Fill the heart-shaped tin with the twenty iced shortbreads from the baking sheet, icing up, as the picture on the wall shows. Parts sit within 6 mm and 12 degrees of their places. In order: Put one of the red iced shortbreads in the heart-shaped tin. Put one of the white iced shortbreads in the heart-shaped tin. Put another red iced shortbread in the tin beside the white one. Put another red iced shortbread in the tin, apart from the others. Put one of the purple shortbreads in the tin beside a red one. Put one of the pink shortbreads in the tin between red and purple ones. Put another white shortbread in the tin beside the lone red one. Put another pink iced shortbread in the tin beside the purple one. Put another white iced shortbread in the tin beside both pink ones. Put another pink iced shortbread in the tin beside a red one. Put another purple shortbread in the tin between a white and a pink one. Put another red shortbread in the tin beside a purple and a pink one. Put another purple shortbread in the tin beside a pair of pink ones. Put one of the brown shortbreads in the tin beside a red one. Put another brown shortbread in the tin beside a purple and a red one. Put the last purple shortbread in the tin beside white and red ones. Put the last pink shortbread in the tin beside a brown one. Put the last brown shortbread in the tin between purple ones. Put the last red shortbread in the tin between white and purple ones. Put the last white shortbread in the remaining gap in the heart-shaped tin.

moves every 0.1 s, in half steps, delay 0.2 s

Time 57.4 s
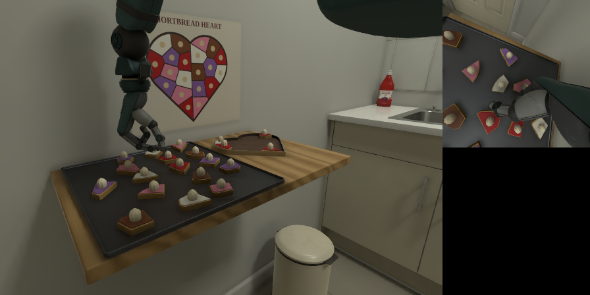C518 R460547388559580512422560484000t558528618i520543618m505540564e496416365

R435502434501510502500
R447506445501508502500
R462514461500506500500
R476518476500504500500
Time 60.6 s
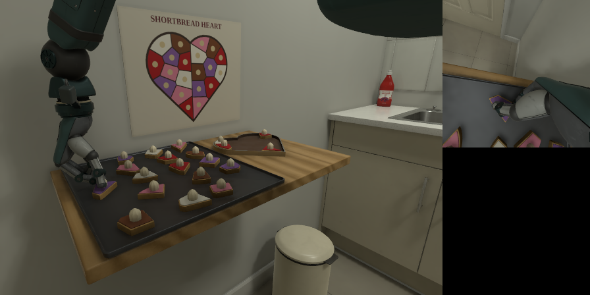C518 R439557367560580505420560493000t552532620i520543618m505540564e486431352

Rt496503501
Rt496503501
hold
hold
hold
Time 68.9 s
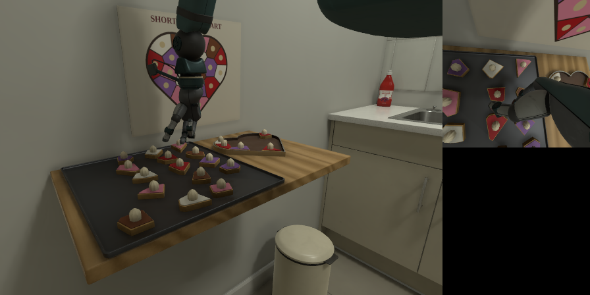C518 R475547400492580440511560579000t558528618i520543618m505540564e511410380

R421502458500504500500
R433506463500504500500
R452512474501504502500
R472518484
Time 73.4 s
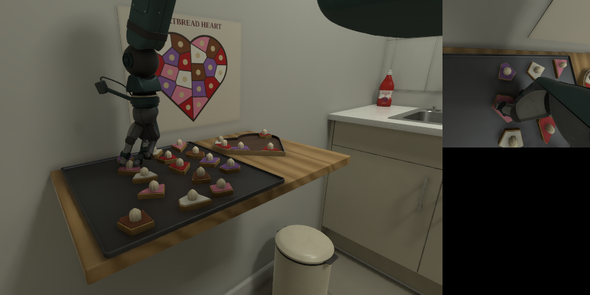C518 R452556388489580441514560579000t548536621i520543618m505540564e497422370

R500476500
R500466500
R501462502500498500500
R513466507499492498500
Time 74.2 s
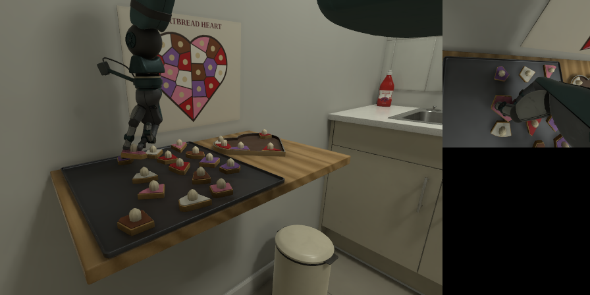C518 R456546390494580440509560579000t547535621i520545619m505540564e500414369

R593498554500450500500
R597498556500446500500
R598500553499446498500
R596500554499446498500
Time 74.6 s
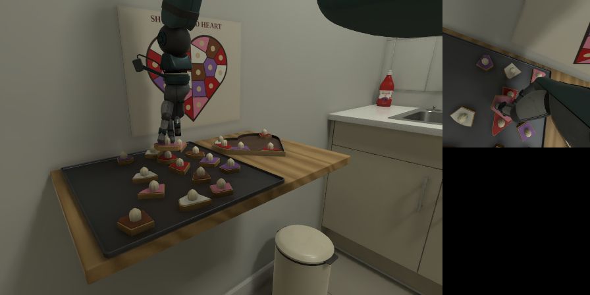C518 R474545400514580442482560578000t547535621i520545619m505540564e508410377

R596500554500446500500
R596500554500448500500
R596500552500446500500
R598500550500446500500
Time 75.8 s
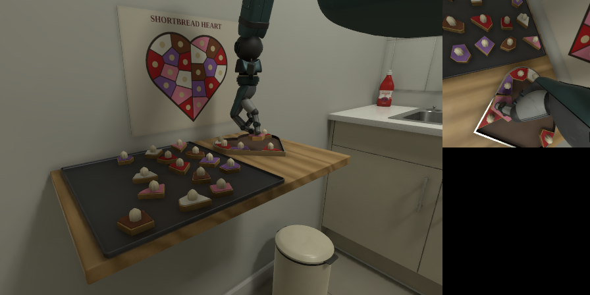C518 R528547429556580478426560529000t547535621i520545619m505540564e536410397

hold
R501502502500506500500
R500504503500514500500
R502508503500518500500
R502512503500518500500
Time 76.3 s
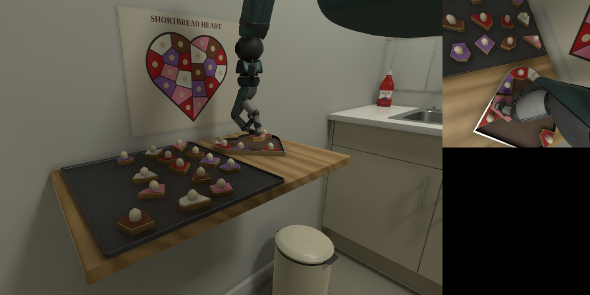C518 R528548430556580478426560529000t547535621i520545619m505540564e537411397

R501518502
R500524500
R500524500
R500520500
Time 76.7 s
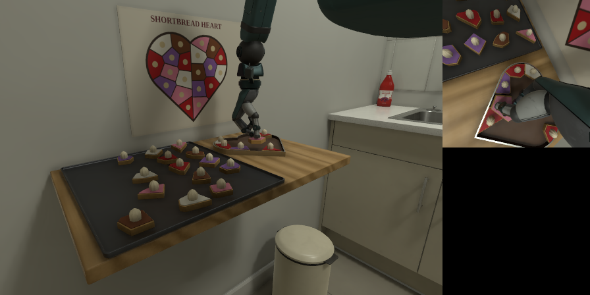C518 R528550430553580471430560538000t547535621i520545619m505540564e537413399

R500516497
R500512497
R500510497
R500506497
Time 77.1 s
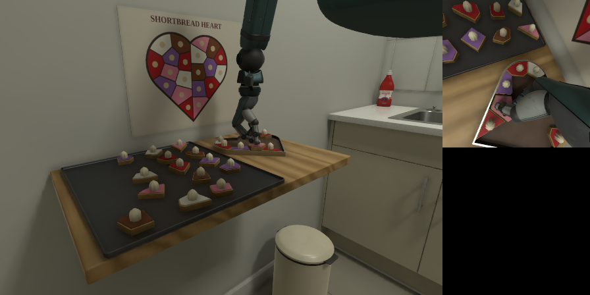C518 R528555430553580471430560538000t547535621i520545619m505540564e537417400

hold
R500500500
hold
hold
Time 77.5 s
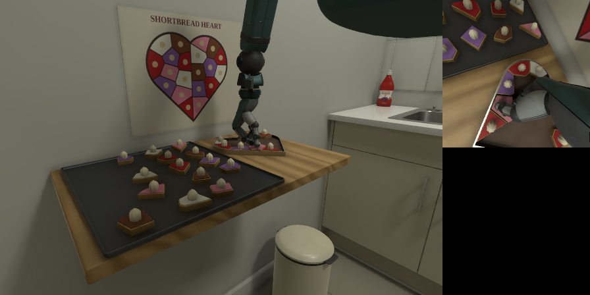C518 R528556429553580471430560538000t547535621i520544618m505540564e537418400

Rt502499499i500499499
Rt503499499
Rt503499499i500499499
Rt502499499
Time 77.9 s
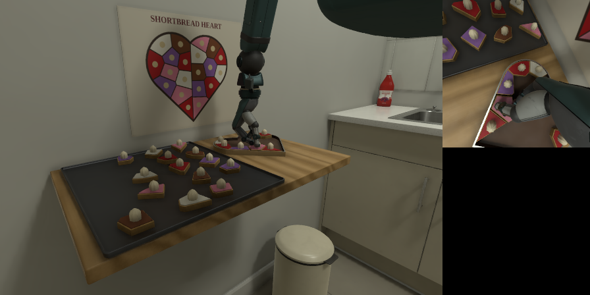C518 R528556429553580471430560538000t548535621i520544618m505540564e537418400

Rt502498499
Rt500498500
Rt501497500
hold
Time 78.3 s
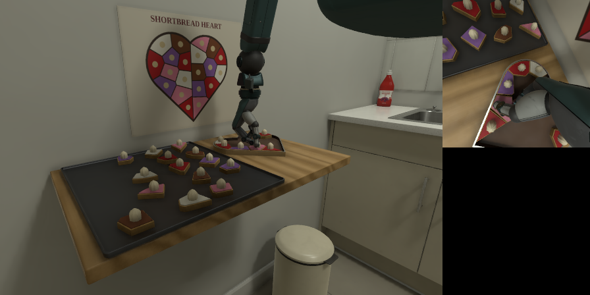C518 R528556429553580471430560538000t551534619i520543617m505540564e537418400

Ri500500501
Rt501498500
hold
Rt501498500
Rt505497499
R501498502
R501496502
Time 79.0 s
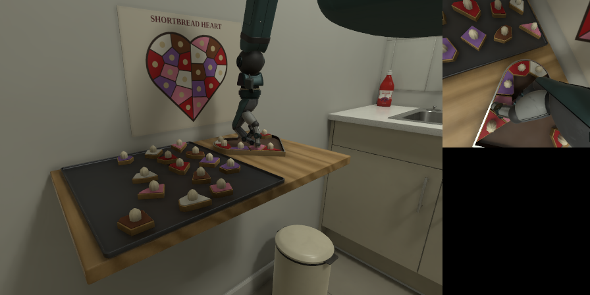C518 R528556429553580471430560538000t553530619i520543618m505540564e537418400

R501488502
R501480502
R500470500
R497466500
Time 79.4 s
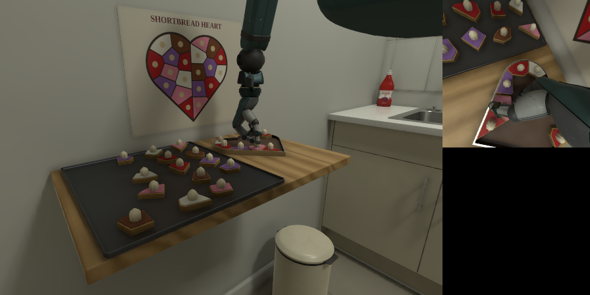C518 R528554430553580471430560538000t558527618i520543618m505540564e537417400

R488474491500498500500
R476482483
R455490469500494500500
R435492457500492500500
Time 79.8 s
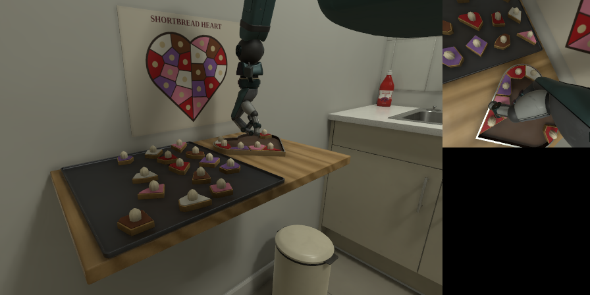C518 R527549429553580472430560538000t558527618i520543618m505540564e537412398

R420496443499490498500
R409498436499488498500
R407500433500488500500
R408500435500488500500
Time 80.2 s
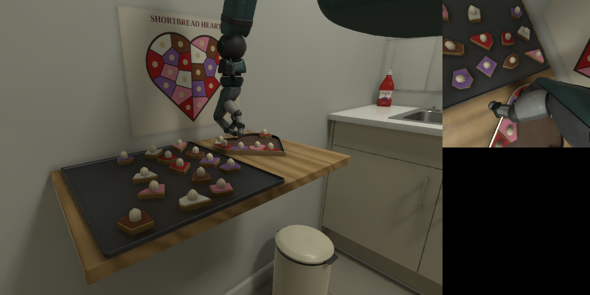C518 R512547419555580475427560533000t558527618i520543618m505540564e528409392

R407500436500488500500
R405500434500488500500
R407500433500488500500
R405500434500488500500
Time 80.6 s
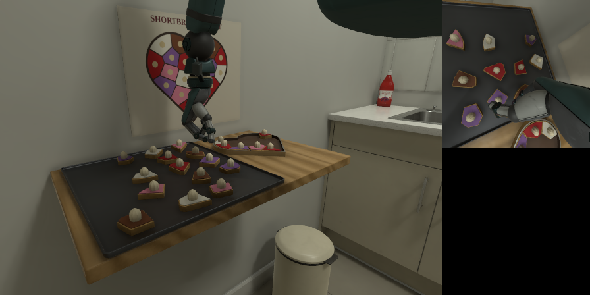C518 R494547407557580479425560527000t558527618i520543618m505540564e515409383

R407500436500488500500
R409500436501488502500
R419504442501490502500
R432508452500492500500
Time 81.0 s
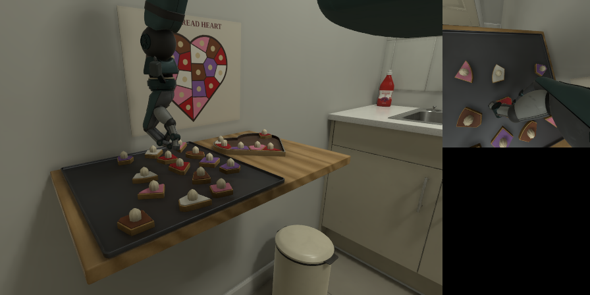C518 R472547391559580485423561519000t558527618i520543618m505540564e503412372

R451514467500494500500
R471518479
R488512491
R496504498
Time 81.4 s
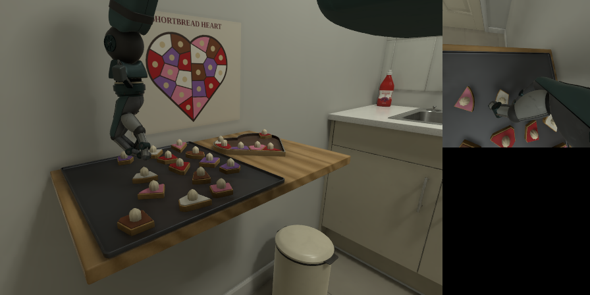C518 R459549382560580489422561514000t558527618i520543618m505540564e495417364

hold
hold
Rt501485499
Rt499500500
Rt497513501
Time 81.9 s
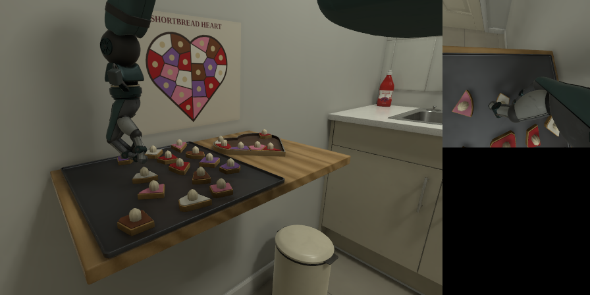C518 R458550381559580489422560515000t558527618i520543618m505540564e494418363

Rt497518501
Rt498511500
hold
Rt500501500
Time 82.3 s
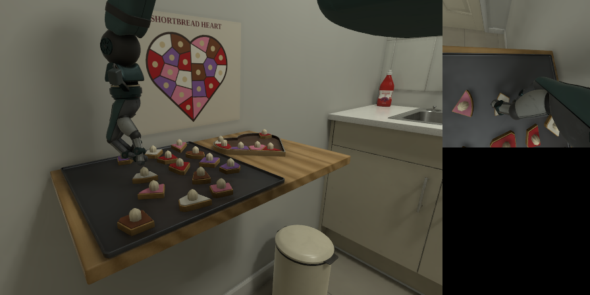C518 R458550381559580489422560515000t556535619i520543618m505540564e494418363

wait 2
R501508502t500498500i500501500
R503516500
R503524500
R500526500
R500520500i500499500
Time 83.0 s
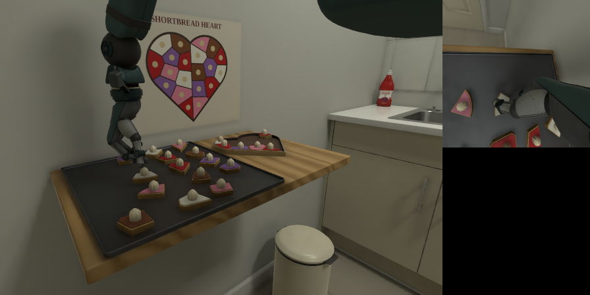C518 R458552381559580489422560515000t555536619i520543618m505540564e494420363

R500512500
R500506500
hold
Ri500501500
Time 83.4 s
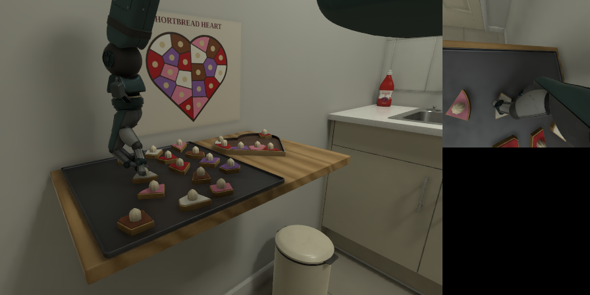C518 R458556381559580489422560515000t555535619i520543618m505540564e493423364

R500500500
Rt496498501
hold
Rt496501501
Rt496503501
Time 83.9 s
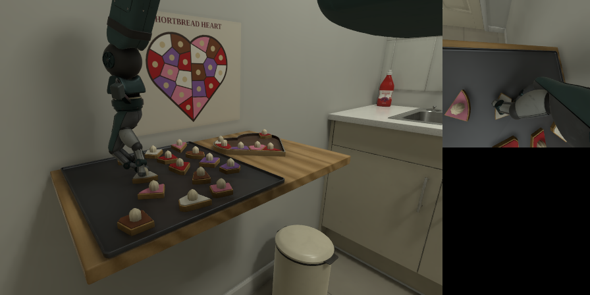C518 R458557381559580489422560515000t554535619i520543618m505540564e493423364

Rt496503501
Rt496503501
Rt496502501
hold
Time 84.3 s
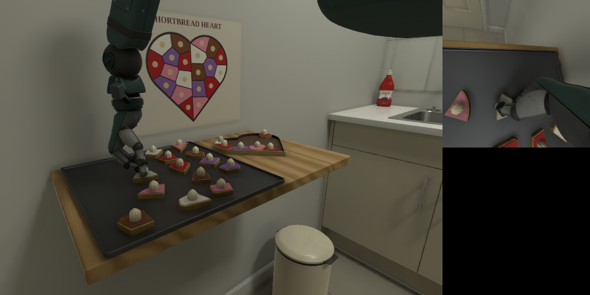C518 R458557381559580489422560515000t549535621i520543618m505540564e493423364

hold
hold
R500500500500498500500
Ri500499499
R500498500
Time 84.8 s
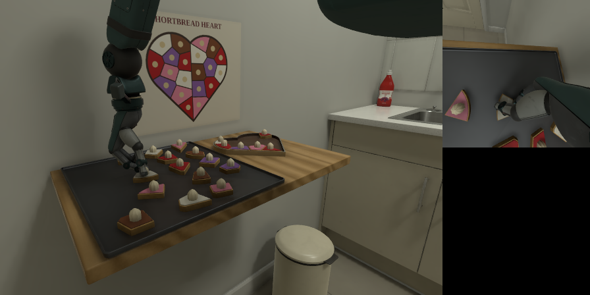C518 R458556381559580489422560514000t548536621i520544618m505540564e493423364

R500494500
R500486500
R500478500
R501468502
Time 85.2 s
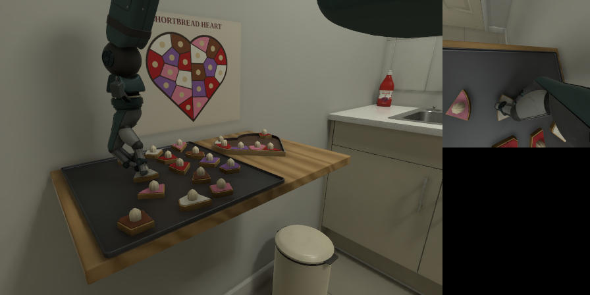C518 R458555381559580489421560514000t548536621i520543618m505540564e493423364

R502462503
R513464510500494500500
R524472521500488500500
R545480538500478500500
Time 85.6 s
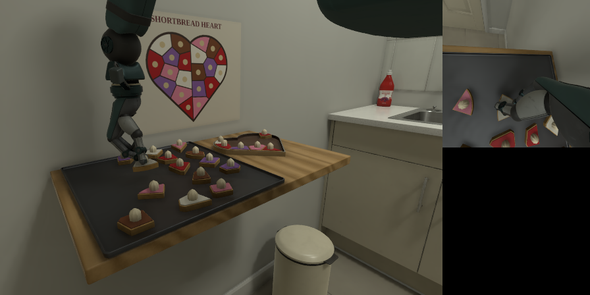C518 R458549382559580490421560514000t548536621i520543618m505540564e495418363

R563488555500468500500
R581494568499458498500
R592498575499454498500
R596500580500452500500
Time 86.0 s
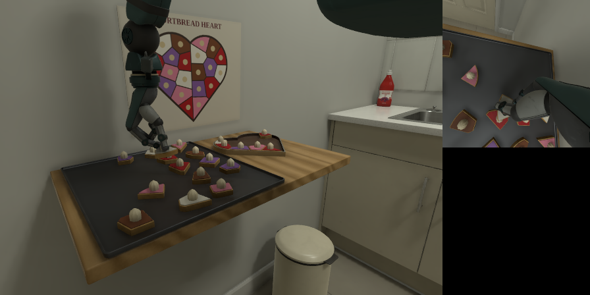C518 R469545391560580502420560498000t548536621i520543618m505540564e500412367

R596500580500452500500
R597500582500452500500
R597500582500450500500
R596500580500450500500
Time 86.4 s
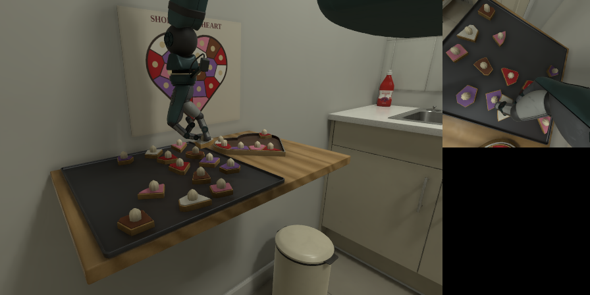C518 R489545409556580522426560471000t548536621i520543618m505540564e510409378

R597498582500452500500
R598498583500452500500
R598500583500452500500
R597500582500452500500
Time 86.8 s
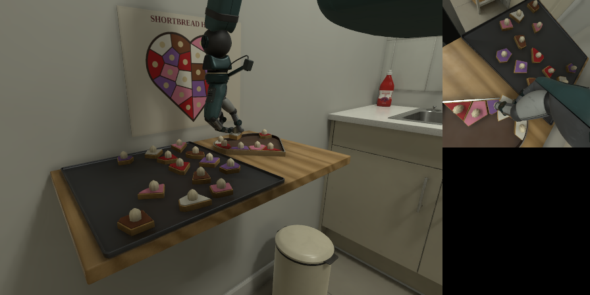C518 R510545427545580541441560446000t548536621i520543618m505540564e522408388

R596500580500452500500
R587502572500456500500
R572506563500464500500
R550512545500474500500
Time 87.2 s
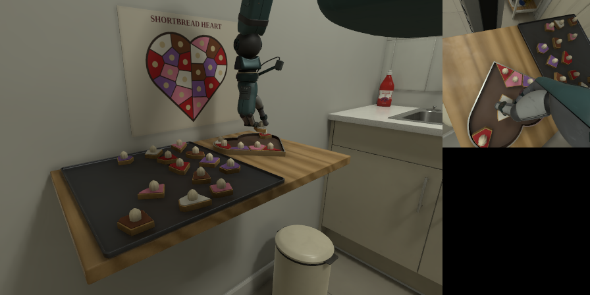C518 R530545445528580553463560429000t548536621i520543618m505540564e537409397

R531514527500484500500
R514510512
hold
hold
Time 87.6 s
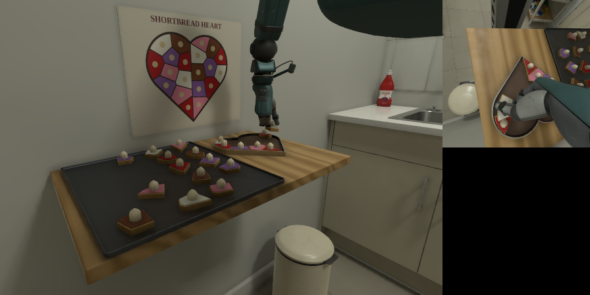C518 R539547453519580557475560424000t548536621i520543618m505540564e545413401

hold
R500506503500508500500
R501514504500516500500
R501522502500514500500
R502526499
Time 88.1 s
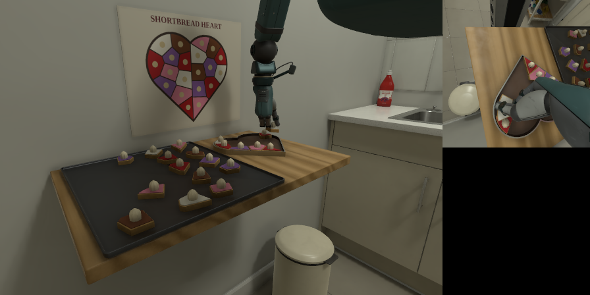C518 R540548454521580556473560425000t548536621i520543618m505540564e545414402

R500524500
R500522500
R501516502500498500500
R501512502
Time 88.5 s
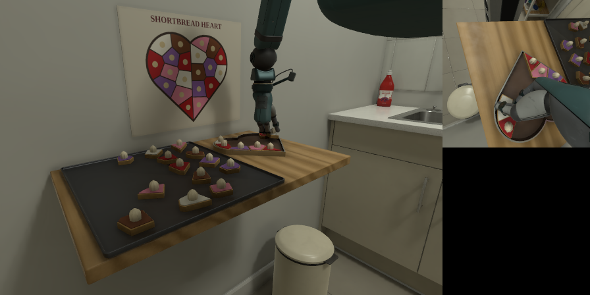C518 R540553454523580555469560426000t548536621i520543618m505540564e545418403

R501508502
R500506500
R500502500
hold
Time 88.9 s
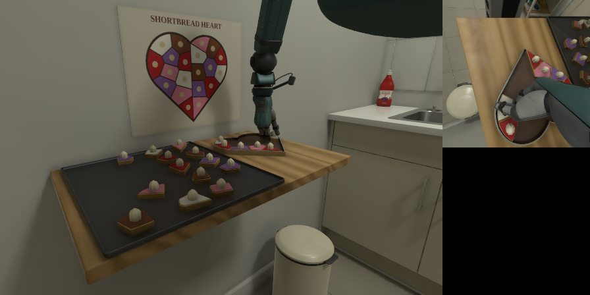C518 R540556454523580555470560426000t548536621i520543618m505540564e545421404

hold
Rt502499499i500499500
Rt503499499
Rt503499499
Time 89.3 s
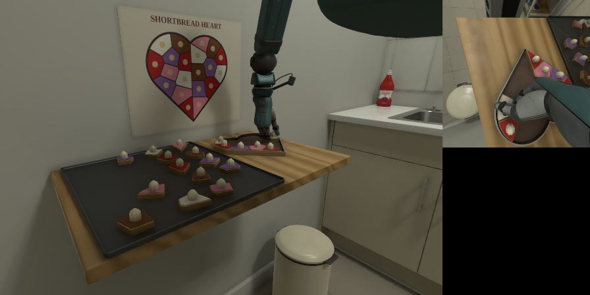C518 R540556454523580555470560426000t548536621i520543618m505540564e545421404

Rt503499499
Rt502499499
Rt500499499
Rt500499499i500501500
Rt500498500
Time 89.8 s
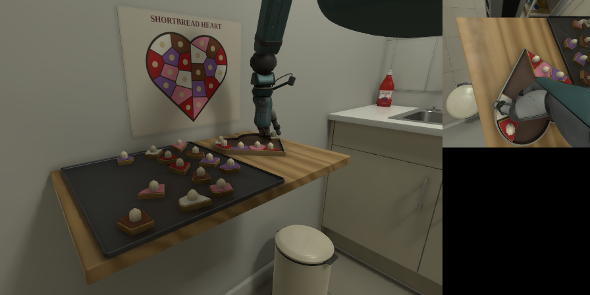C518 R540556454523580555470560426000t552534620i520543618m505540564e545421404

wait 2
Rt501498500
hold
Rt506496498
R498498501
R497496502t504497499
